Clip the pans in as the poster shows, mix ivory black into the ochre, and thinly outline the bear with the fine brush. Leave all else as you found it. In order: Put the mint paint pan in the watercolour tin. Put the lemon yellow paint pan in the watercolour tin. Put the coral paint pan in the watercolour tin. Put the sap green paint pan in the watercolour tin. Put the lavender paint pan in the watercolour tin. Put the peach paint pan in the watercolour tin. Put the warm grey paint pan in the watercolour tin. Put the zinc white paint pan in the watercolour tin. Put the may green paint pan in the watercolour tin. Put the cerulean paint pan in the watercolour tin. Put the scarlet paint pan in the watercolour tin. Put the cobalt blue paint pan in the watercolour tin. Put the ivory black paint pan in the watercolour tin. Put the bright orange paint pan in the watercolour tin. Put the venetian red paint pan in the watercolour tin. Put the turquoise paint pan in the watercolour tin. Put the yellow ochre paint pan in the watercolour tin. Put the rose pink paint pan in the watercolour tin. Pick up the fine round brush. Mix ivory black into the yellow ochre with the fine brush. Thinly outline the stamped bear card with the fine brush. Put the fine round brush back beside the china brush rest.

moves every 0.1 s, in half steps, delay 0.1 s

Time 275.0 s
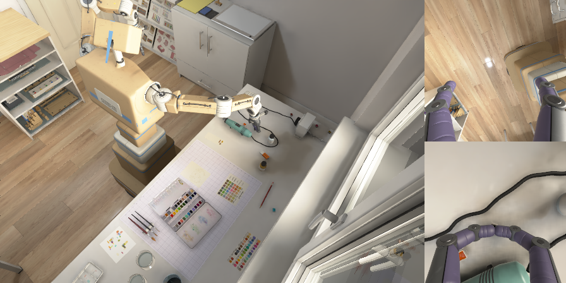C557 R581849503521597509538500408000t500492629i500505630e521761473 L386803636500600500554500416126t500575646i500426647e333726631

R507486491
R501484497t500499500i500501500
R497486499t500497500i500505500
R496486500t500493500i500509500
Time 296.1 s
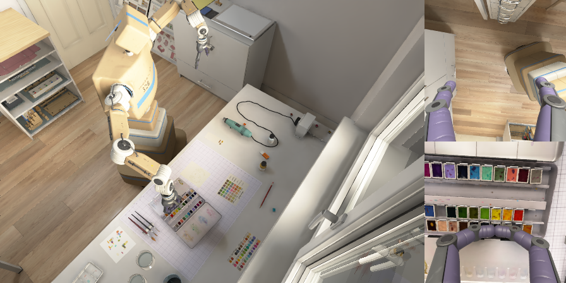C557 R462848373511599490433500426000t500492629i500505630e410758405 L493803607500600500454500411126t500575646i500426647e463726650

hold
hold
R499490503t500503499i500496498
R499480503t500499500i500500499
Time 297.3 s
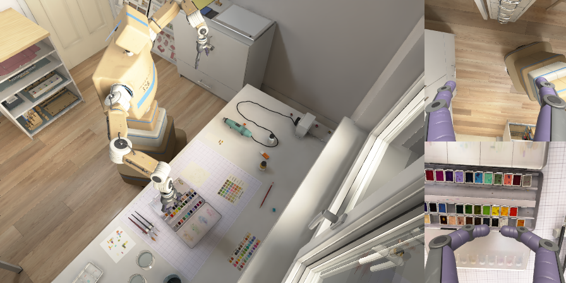C557 R462840373511599490433500426015t500484630i500516631e409756405 L493803607500600500454500411126t500575646i500426647e463726650

hold
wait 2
B504503502
B510507506
B517513510
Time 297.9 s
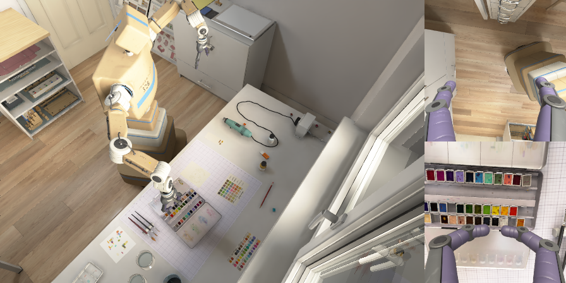C557 R462840373511599490433500426016t500484630i500516631e410756406 L493803607500600500454500411126t500575646i500426647e463726651

B524519514
B530524518
B536528521
B540531523
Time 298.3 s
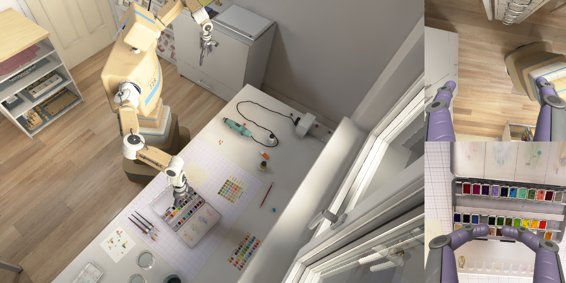C557 R479840383511599491436500423016t500484630i500516631e425755412 L501803617500600500458500409126t500575646i500426647e469726659

B544534526
B546536527
B548537528
B549538529
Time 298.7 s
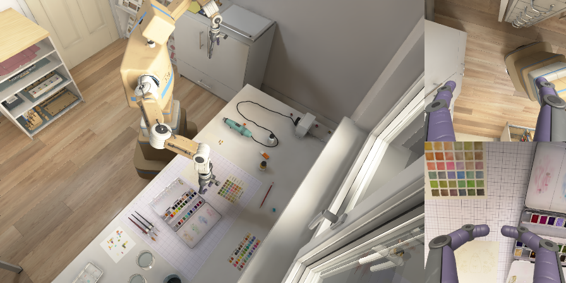C557 R509840400511599492442500419016t500484630i500516631e453756426 L515803636500600500464500407126t500575646i500426647e479726676

B546536527
B544535526
B541532524
B536528521
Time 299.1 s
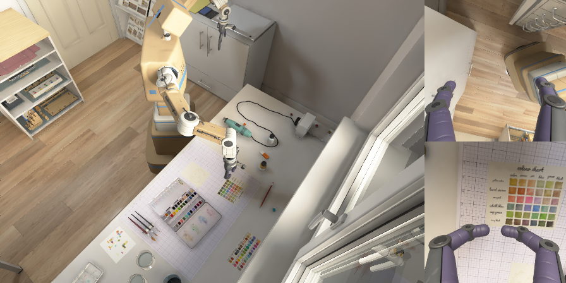C557 R541840423512599492448500415016t500484630i500516631e483756444 L528803658500600500472500404126t500575646i500426647e490726695

B530523517
B523518514
B516513510
B509507505
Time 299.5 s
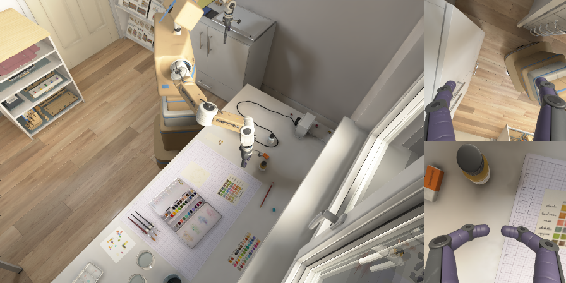C557 R562840440512599493453500412016t500484630i500516631e502756458 L536803674500600500477500403126t500575646i500426647e496726708

hold
hold
hold
hold
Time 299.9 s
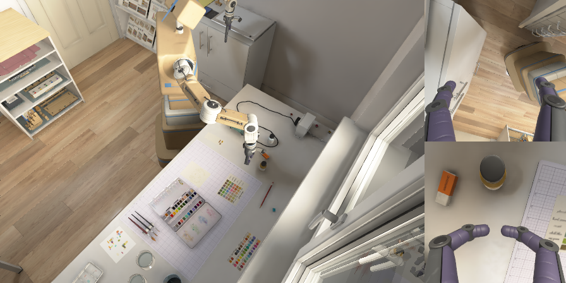C557 R565840442513599493453500411016t500484630i500516631e506756460 L537803676500600500478500403126t500575646i500426647e497726711

hold
R497478510498506501500
R497460519498514501500
R497456540498524501500
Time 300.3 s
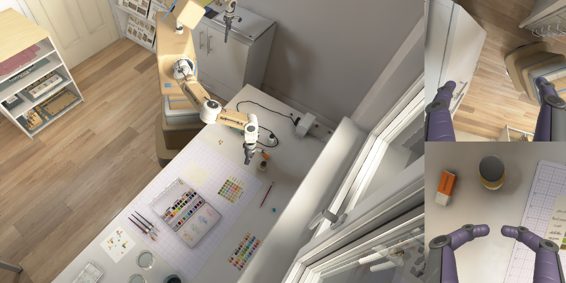C557 R565839443512599493452500412016t500484630i500516631e506755460 L537803676500600500478500403126t500575646i500426647e497726711

R497468562496534501500
R495480579494538502500
R495490586494538502500t500499500i500501500
R494496588496538501500
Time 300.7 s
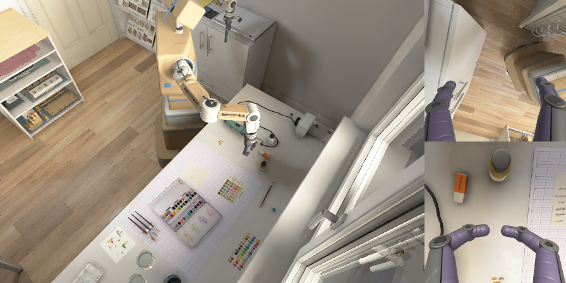C557 R564832454510599488435497424016t500484630i500516631e506753460 L537803676500600500478500403126t500575646i500426647e497726711

R494498588496540500500e542480530
R495498590496540500500e548466539
R495496590496540500500e554460549
R494496588495538498500e555462556
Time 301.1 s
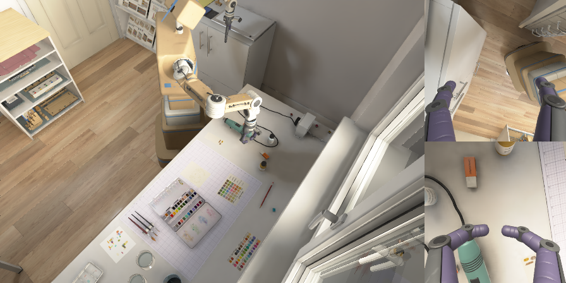C557 R564832471506598481417495445017t500483630i500517631e513749466 L537803676500600500478500403126t500575646i500426647e497726711

R495496586493538499500e554466560
R494496587493540499500e558472569
R495498586494540496500t500499500i500501500e556480575
R494500588493538494500e552478582
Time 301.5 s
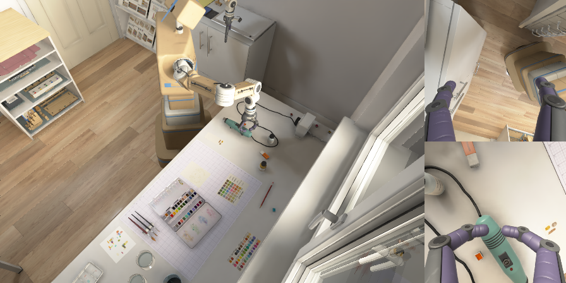C557 R563832489502597475405494470017t500483630i500517631e524742478 L537803676500600500478500403126t500575646i500426647e497726711

R495502584491538495500e549486584
R495514573491536495500e545502579
R497530564494534496500e540516574
R497538542494526496500e531518561
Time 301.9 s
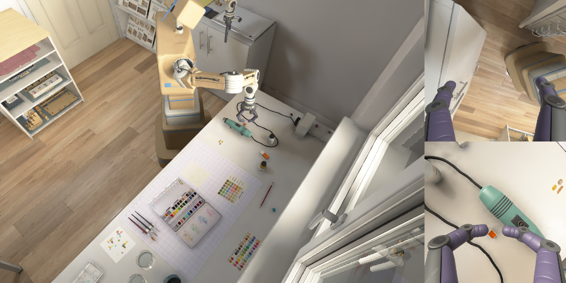C557 R562834506498595469400497496019t500482630i500518631e534739494 L537803676500600500478500403126t500575646i500426647e497726711

R498538522497518497500e522520545
R497536508499512496500e513522523
R496530501499508498500e511528511
R497518499e507520508
